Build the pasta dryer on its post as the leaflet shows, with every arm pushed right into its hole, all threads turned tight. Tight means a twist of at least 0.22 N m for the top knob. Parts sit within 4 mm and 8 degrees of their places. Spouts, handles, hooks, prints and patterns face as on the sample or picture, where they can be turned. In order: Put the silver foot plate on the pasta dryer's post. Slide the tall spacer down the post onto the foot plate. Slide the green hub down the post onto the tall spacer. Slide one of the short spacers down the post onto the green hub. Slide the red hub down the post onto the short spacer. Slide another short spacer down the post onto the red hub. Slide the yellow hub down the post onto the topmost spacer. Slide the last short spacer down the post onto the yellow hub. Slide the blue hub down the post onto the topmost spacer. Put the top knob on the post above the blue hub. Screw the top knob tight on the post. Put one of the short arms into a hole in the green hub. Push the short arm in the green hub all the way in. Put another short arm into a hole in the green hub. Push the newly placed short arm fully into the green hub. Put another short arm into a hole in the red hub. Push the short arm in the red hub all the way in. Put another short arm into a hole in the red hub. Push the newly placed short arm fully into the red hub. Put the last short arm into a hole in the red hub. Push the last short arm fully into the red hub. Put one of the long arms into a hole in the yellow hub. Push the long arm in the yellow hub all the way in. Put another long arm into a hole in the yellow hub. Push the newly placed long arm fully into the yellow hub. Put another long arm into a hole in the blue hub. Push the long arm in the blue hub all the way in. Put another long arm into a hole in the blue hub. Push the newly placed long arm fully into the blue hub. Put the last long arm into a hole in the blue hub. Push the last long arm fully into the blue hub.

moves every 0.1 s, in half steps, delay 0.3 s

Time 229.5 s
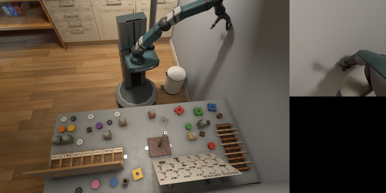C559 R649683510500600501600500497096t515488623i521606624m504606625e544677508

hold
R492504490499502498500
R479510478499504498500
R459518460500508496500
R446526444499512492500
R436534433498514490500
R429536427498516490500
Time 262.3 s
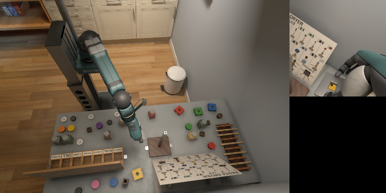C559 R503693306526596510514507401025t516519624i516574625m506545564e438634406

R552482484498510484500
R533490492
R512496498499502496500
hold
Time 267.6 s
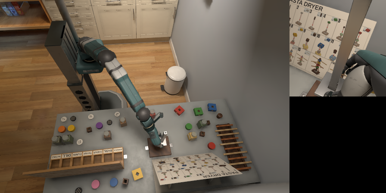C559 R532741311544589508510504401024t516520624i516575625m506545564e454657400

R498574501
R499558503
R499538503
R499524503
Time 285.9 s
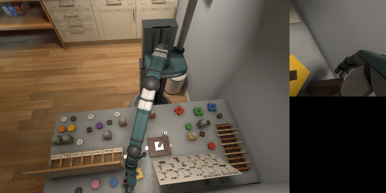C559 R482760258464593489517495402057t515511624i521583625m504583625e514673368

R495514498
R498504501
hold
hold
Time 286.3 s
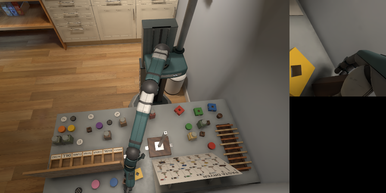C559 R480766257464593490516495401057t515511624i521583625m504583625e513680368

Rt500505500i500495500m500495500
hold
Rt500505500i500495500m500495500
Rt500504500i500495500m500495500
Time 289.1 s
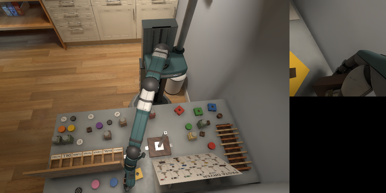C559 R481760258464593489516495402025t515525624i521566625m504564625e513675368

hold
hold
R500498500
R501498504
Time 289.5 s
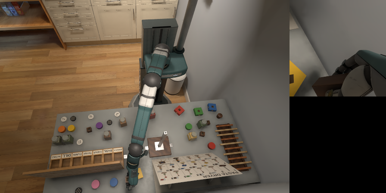C559 R484754259464593488518495402025t515525624i521566625m504564625e515667370

R506498521496500501500
R512498542493500503500
R521494571490500502500
R528496594492500501500
R532500606
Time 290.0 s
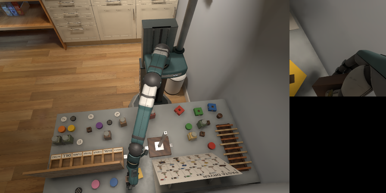C559 R485754260464592487518494402025t515525624i521566625m504564625e515665370

R533506607506500498500
R532508606513500495500
R530510600515500494500
R525510582513500495500
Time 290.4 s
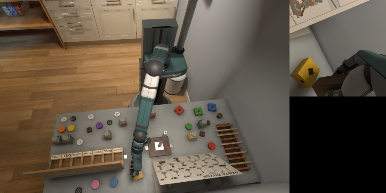C559 R490753277462591482518488402025t515525624i521566625m504564625e517648377

R519512561511500496500
R513520538509500496500
R507526523
R502532512504500499500
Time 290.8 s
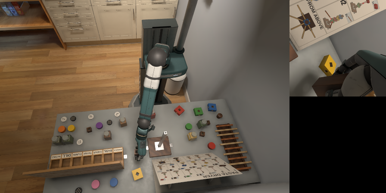C559 R497755297465593489518495402025t515525624i521566625m504564625e519637384

R501532504
R500532500
R500528500
R501518502
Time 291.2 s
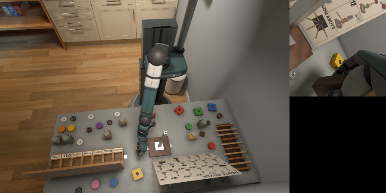C559 R498760304466594493518499402025t515525624i521566625m504564625e520637384

hold
R500500500
hold
Rt503513497i500491498m500496499
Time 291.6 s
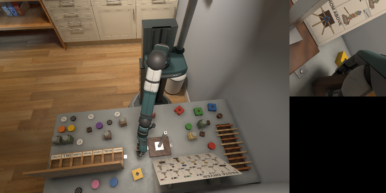C559 R498765304466594493518499402025t515525624i521566625m504564625e519641381

R498500501499506496500t502511497i500492498m500497499
R497500499496512491500t502509498i500493498
R497502497496518484500t501508499i500494499m500498500
R495502498497524480500t501508499
R493500498498528477500t501507499i500495499
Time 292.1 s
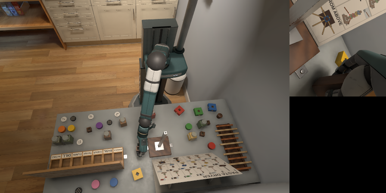C559 R498766304467594493517499401025t515525624i521566626m504564625e519641381

R494500500497530475500
R496500500497530475500i500496499
R496500500497530475500
R496500500495530476500t501506499
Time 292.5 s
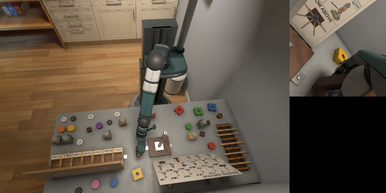C559 R498766303479598495500495400026t515524625i521566626m504564626e518641381

R496502500495530476500
R494502502493530477500
R494502502491532478500
R494502502490532478500m501499499
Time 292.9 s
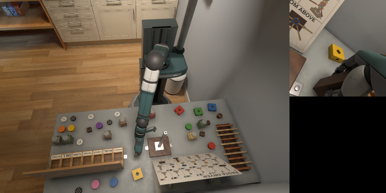C559 R498766303495600496478495403026t515524625i522566626m504564626e517641381

R496502501490530478500
R497502503488530479500
R497502503486530480500
R496502506483528479500
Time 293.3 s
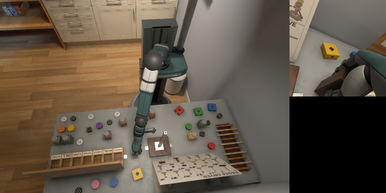C559 R497766303510599489456495410026t515524625i522566626m504565626e515642382

R495502504481528479500
R497502503482526481500
R497502503483522483500
R498502505486518486500
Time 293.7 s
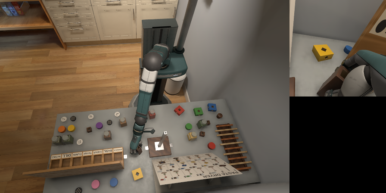C559 R497766303521595477437495422026t515524625i522566626m504565625e514642382

R499502503490512491500
hold
R500502500499502498500
hold
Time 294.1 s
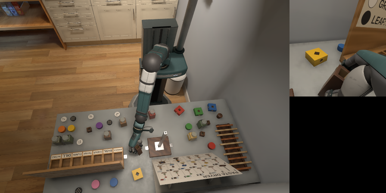C559 R497766304527589463426495433026t516524625i522566626m504565625e513643381

hold
R503502497
R505504492500498500500
R508506488
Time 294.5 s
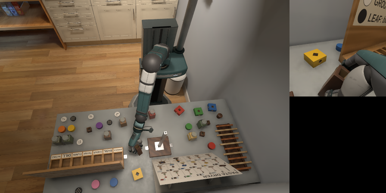C559 R497766304529587459423495436026t516524625i522566626m504565625e513644381

R508506488500498500500
R506506489
R505506490500498500500
R504504494
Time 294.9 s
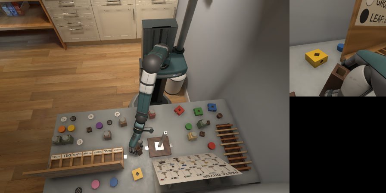C559 R498767302529587459424495436026t516524625i522566626m504565625e514645380

hold
hold
hold
Rt500509498i499494498m500497499
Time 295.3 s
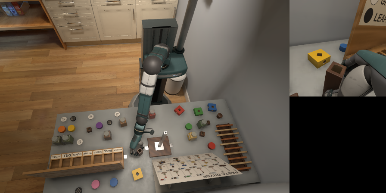C559 R499768301529587460424495435026t516524625i522566626m504565625e514646379

R500498500t500514497i499491497m500495499
R500482500t500515496i499490497
R499462498
R494442500
R484436508500502500500
R465438516500508500500
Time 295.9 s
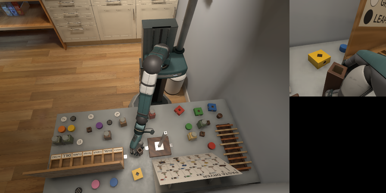C559 R499766300530587460424495435025t515525624i521565625m504565625e514645380

R444442522500512500500
R429442527500514500500
R422440530500516500500
R416438532500516500500
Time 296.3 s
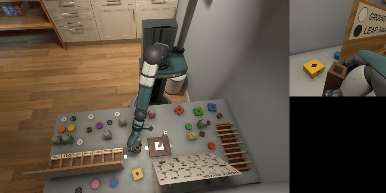C559 R494753303528587459422495437025t515525624i521565625m504565626e515636386

R414436533500518500500
R412436534500518500500
R412436534500518500500
R412436534501516502500
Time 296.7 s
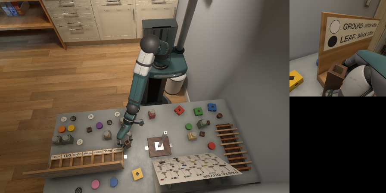C559 R478741308523587456416495447025t515525624i521565625m504565626e511628395

R413436536501516502500
R411436536500516500500
R410436534500518500500
R412436534500516500500
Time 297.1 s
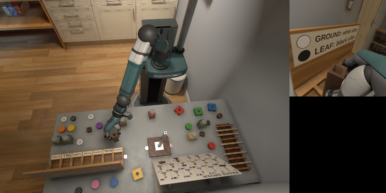C559 R462729314518586453410495456025t515525624i521565625m504565626e508622405

R413436536500516500500
R411436536500516500500
R410436534500516500500
R410436534500514500500
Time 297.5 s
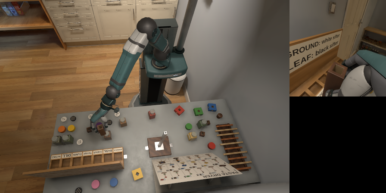C559 R442714322512586451405495468025t515525624i521565625m504565626e507618412

R413436536501514502500
R415436535501514502500
R415438535500514500500
R423446529500512500500
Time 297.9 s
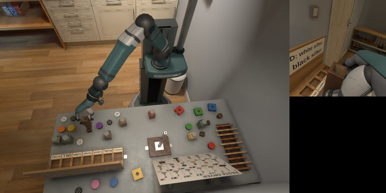C559 R425701328507587450402495479025t515525624i521565625m504565626e504617417

R435454527500510500500
R445460523500508500500
R454466520500508500500
R471480513m500494498
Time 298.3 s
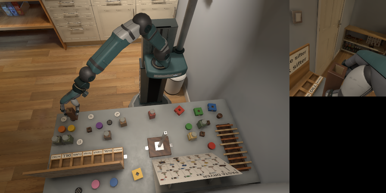C559 R410690334503587450401496487025t515525624i521565625m504565626e500618420

hold
hold
hold
R500500500
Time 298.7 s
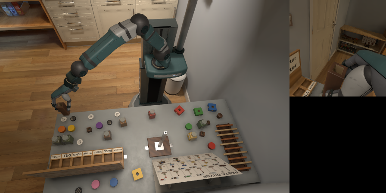C559 R400684338500587450400496492025t515525624i521565625m504565626e497619420

B499500500
B491500499
B477500498
R500498504498500501500 B467500497
B469500497
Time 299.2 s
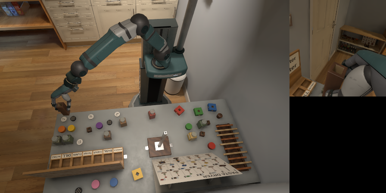C559 R400684338500587450400496492025t515525624i521565625m504565625e497619421

B481500498
B494500502
B501500508
B502500516
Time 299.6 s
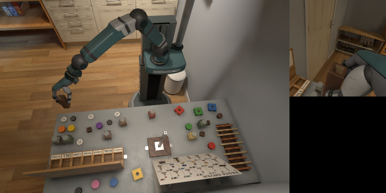C559 R398683350500586449400495493025t515525624i521565625m504565625e496619432

B500500523
R501498502 B500500531
R502500499 B500500537
B500500544
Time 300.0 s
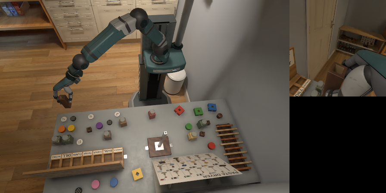C559 R401684348501586450401495491025t515525624i521565625m504565625e497619432

R502500499 B500500550
B500500557
R502498499 B500500562
B500500566
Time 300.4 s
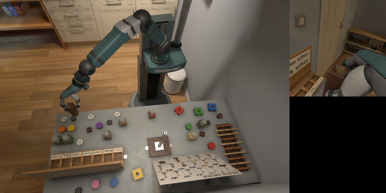C559 R414684335506586450402495481025t515525624i521565625m504565625e501619429

B500500571
R502500499 B500500576
B500500580
B500500582
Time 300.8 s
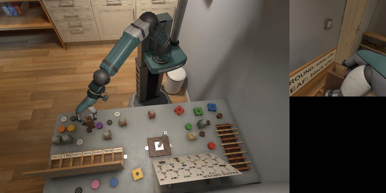C559 R441684317514586452407495464025t515525624i521565625m504565625e510619424

B500500585
B500500588
B500500589
B500500590
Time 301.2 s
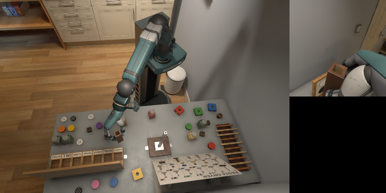C559 R479684300525586456417495444025t515525624i521565625m504565625e522619420

B500500590
B500500590
B500500589
B500500587
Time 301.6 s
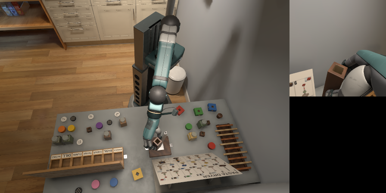C559 R524684293535586464434495425025t515525624i521565625m504565625e536619420

B500500585
B500500582
B500500579
B500500575
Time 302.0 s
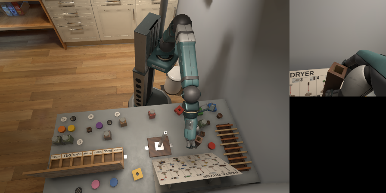C559 R571684296543586474455495411025t515525624i521565625m504565625e551619422

B500500570
B500500566
R500500500 B500500561
B500500555
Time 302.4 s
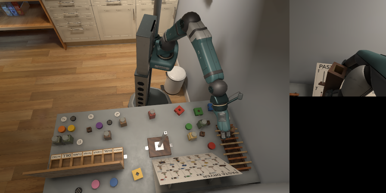C559 R611684310548586484476495403025t515525624i521565625m504565625e562619428

B500500548
B500500542
R499498498 B500500536
B500500529
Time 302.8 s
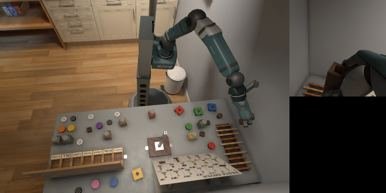C559 R639684326550586493493495400025t515525624i521565625m504565625e571619434

B500500522
R498500501 B500500515
R497500499
B498500502
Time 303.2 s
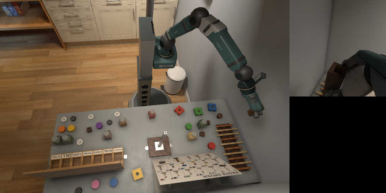C559 R654684338550586498504495400025t515525624i521565625m504565625e575619438

Rt501514497i500491498m500493497 B492500499
B484500500
B475500500
B468500500
